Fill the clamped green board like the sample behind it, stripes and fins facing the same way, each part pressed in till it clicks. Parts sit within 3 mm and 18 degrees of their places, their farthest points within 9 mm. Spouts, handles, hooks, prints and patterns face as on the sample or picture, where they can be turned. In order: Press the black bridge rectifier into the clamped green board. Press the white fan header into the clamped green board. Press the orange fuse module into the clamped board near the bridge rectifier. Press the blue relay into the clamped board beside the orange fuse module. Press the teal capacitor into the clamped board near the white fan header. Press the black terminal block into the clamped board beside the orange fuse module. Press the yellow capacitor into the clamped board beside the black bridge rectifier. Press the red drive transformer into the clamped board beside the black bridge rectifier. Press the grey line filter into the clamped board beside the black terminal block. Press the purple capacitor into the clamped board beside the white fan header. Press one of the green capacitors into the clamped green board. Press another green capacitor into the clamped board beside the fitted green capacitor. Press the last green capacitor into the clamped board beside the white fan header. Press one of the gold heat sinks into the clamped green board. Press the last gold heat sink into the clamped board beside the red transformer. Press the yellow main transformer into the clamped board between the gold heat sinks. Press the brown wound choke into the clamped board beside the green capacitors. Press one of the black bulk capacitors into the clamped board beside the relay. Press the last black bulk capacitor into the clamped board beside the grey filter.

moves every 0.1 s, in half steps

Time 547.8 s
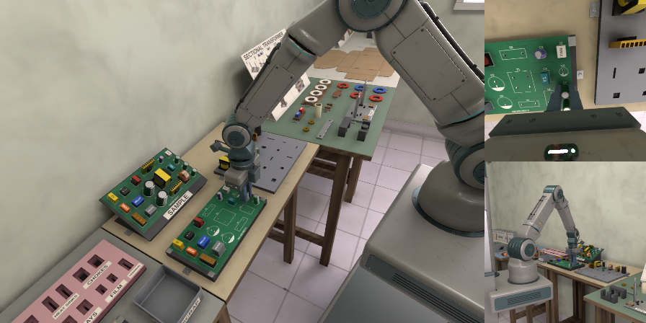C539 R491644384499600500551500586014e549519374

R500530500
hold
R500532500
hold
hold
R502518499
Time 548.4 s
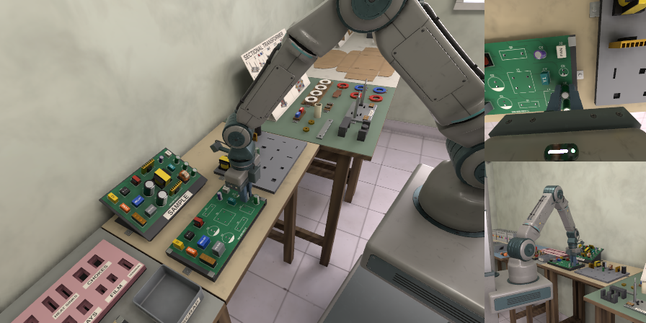C539 R491644384499600500551500586014e549520374

R502508499
R502502499
R502496499
hold
hold
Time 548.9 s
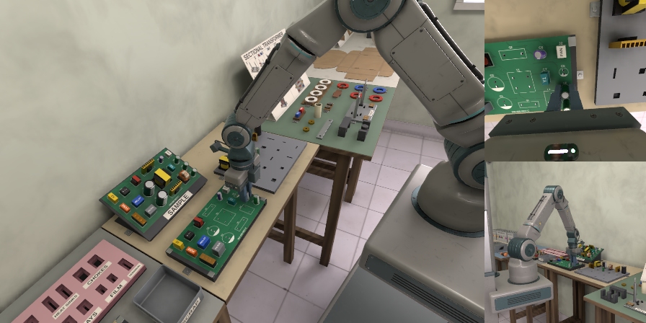C539 R491644384500600500551500586014e550519374

R502496499500500500510
R502496499500500500507
hold
hold
R498498501
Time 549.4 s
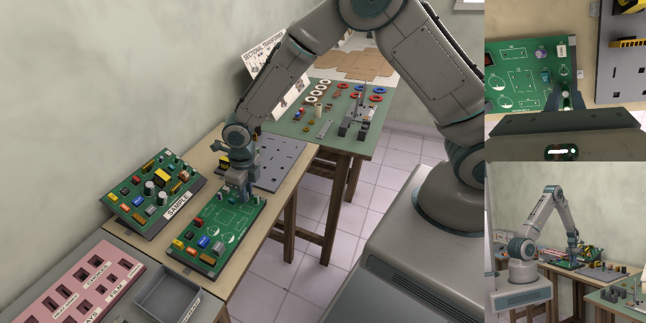C539 R491643384500600500551500586021e550519374

R500488500
R500476500
R501454502
R501438504
R504448517
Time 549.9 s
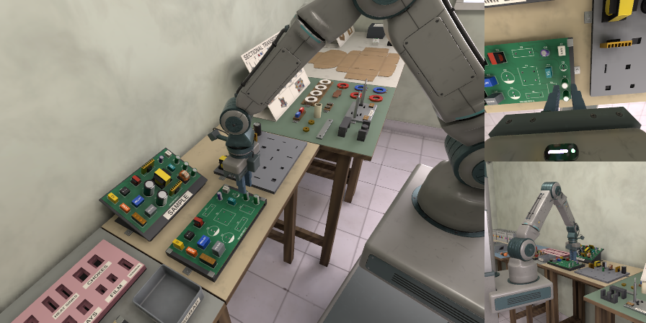C539 R491634384500600500551500586021e554515373

R507472538
R512492570
R519498597500500500505
R526500615
R525500624
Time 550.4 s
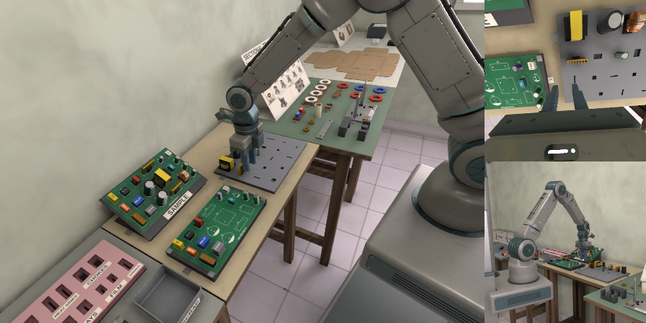C539 R496631407500600500551500586026e558514381

R525500626
R524500625
R524502612
R518506593
R513514561
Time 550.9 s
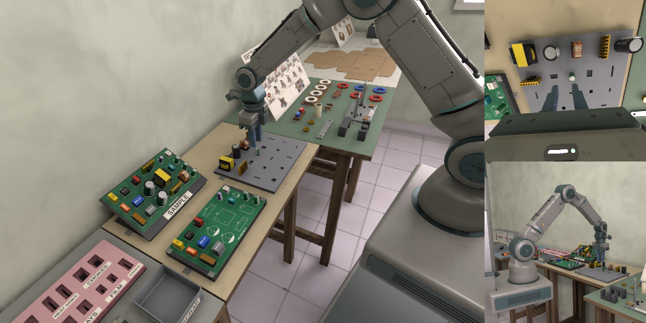C539 R501631434499600500551500586026e561520396

R508522535
R503520516
R501516504
R500508500
R499504498
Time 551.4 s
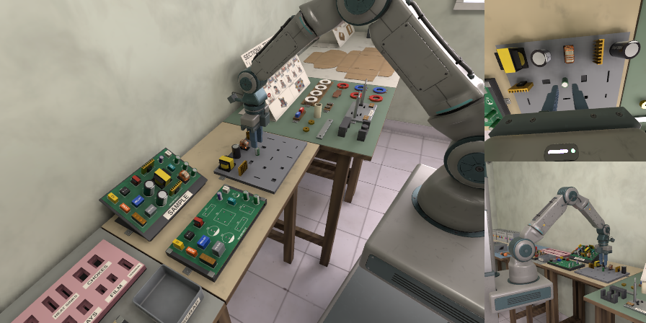C539 R502635439499600500551500586026e560523399

hold
hold
hold
R502508499
R502520499
R500538500499500498500
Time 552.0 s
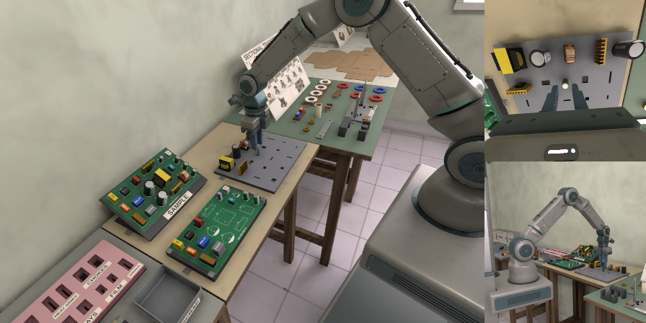C539 R502638439499600500551500586026e559524400

R498550501
R500542500
R502522499
R500506500
R500502500500500500474
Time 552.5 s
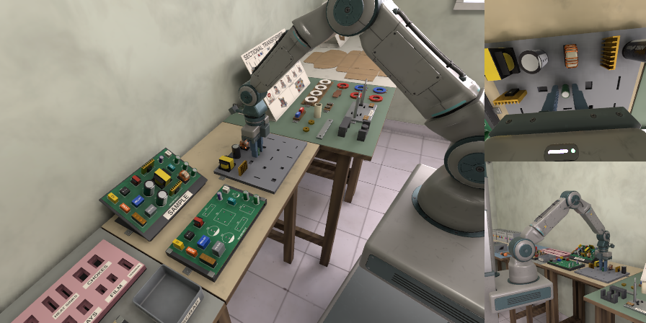C539 R501646439500600500551500586026e556528402

hold
hold
hold
R501498502
R500488500
R499474498
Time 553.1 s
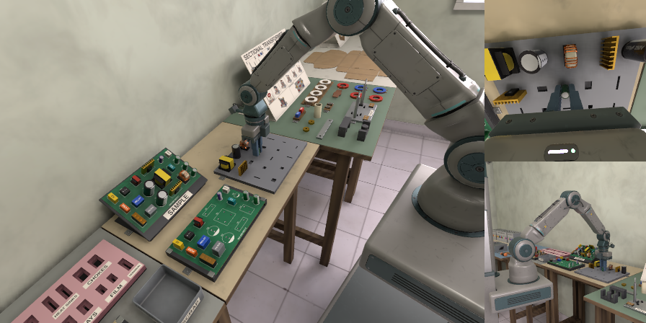C539 R502645439500600500551500586014e556528402

R497450493500494500500e521476491
R495434484500484500500
R491444466500468500500
R481468448500454500500
R473488432500440500500
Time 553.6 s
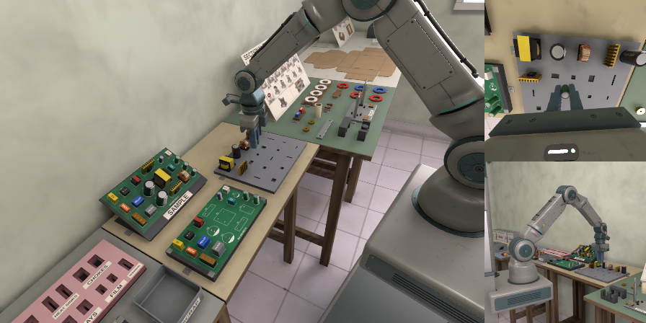C539 R500633434500600500536500593014e561521398

R470496421500432500500
R472498417500426500500
R469500417500426500500
R469500417500426500500
R469500417499426498500
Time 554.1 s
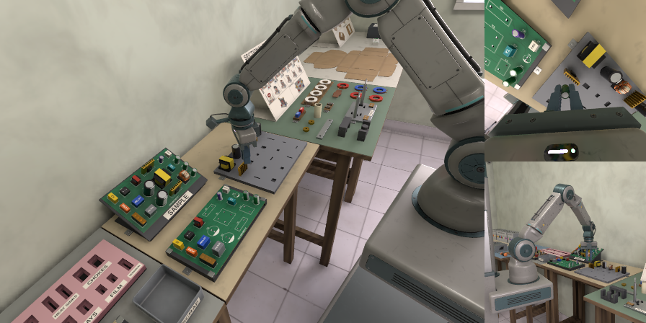C539 R491632411500600500466500594014e559519393

R471502416499426498500
R472504420498428501500
R475508430498438501500
R479514442500448500500
R484524461500466500500
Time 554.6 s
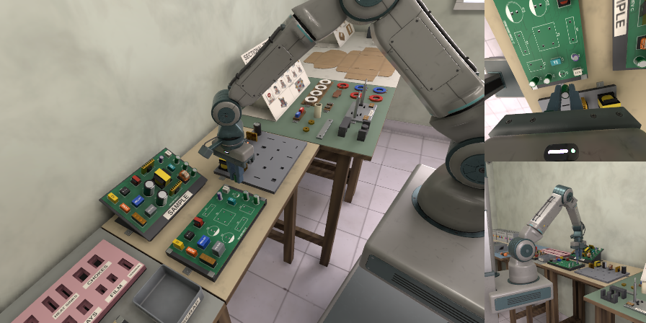C539 R485633393500600499421500562014e555522390

R492530478500480500500
R497524493
R499516498
R500508500
R501504502
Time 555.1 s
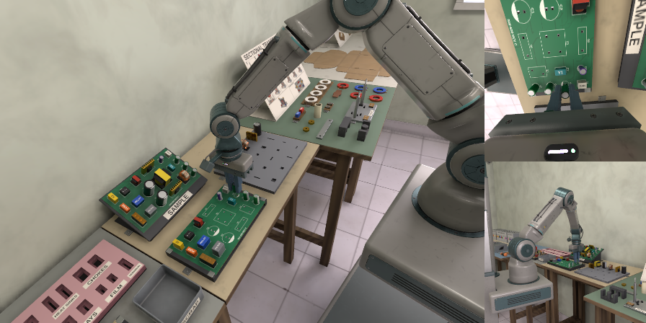C539 R484639388500600500414500551014e552524391

hold
hold
R500500500
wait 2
R500504500
R500510500
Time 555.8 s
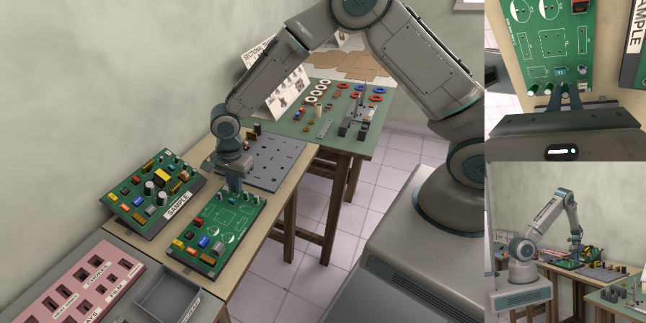C539 R484640388500600500414500551014e552525391

R501512502
R501512502
R502514499
R502516499
R500518500500498500500
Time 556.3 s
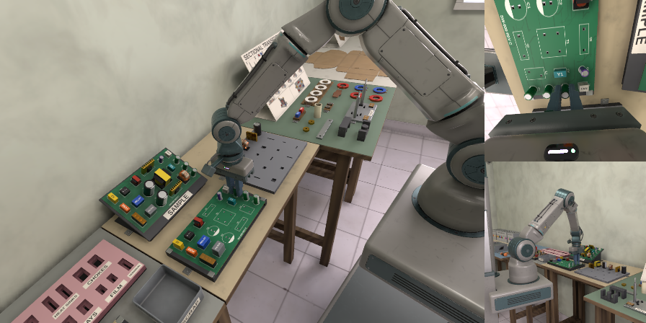C539 R484643388500600500414500551014e550526391

R500522500
R500526500
R500528500
R500530500
hold
hold
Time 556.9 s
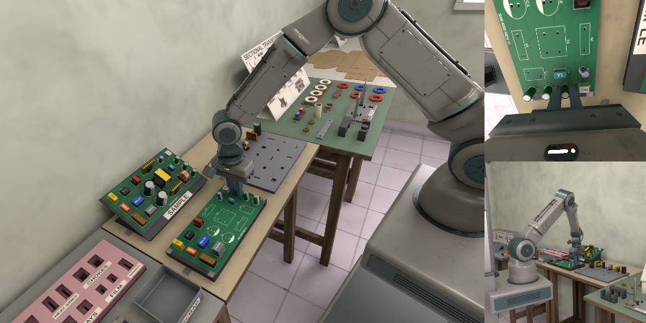C539 R484644388500600500414500550014e550527391

R500518500
R500508500
R500502500
R500496500
hold
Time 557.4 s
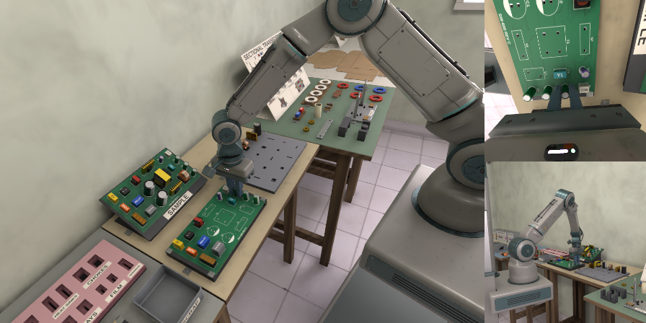C539 R484644388500600500414500550014e550527391

hold
R499496498500500500510
R499496498500500500507
hold
hold
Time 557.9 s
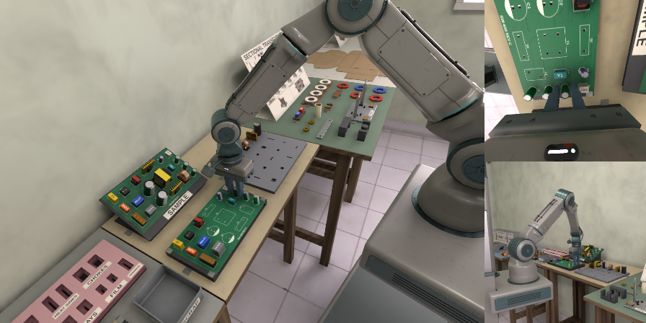C539 R483643388500600500414500550021e550526391

R501494502
R503484500
R502464499
R500440500
R502434509
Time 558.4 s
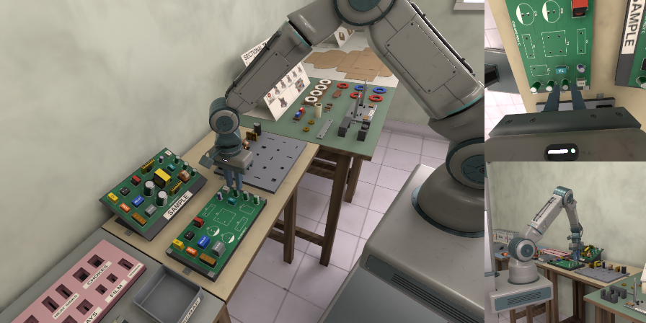C539 R484634388500600500414500550021e553523390

R506452523
R511476545
R514492571
R518498596500500500533
R521502612
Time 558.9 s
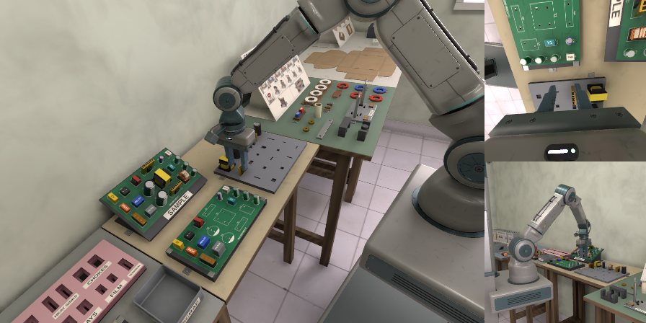C539 R486629403500600500414500550036e559521395

R523502618
R524500619
R524500619
R524502619500502500500
R524500619
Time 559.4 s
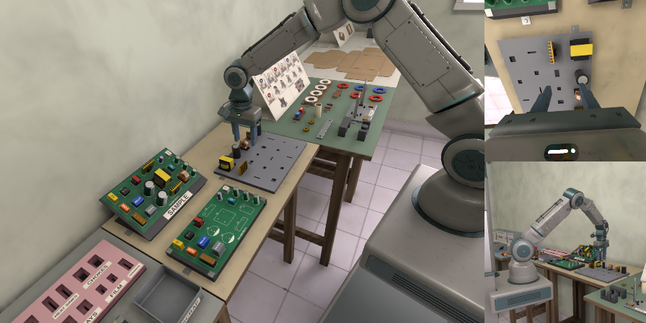C539 R493629437500600499414500551054e564527408

R524500619
R521502609
R518504593
R513510567
R507518541
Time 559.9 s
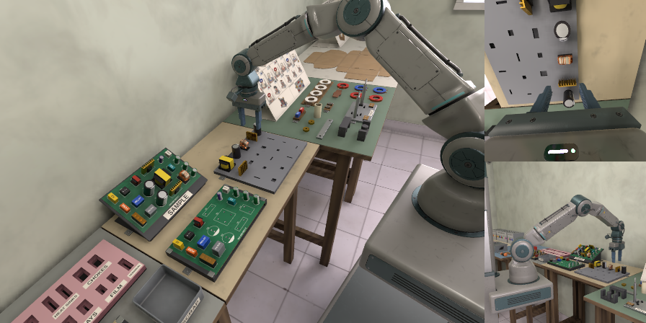C539 R497631461500600499414500551054e567536419

R504522520
R501518507
R500510500
R499506498
hold
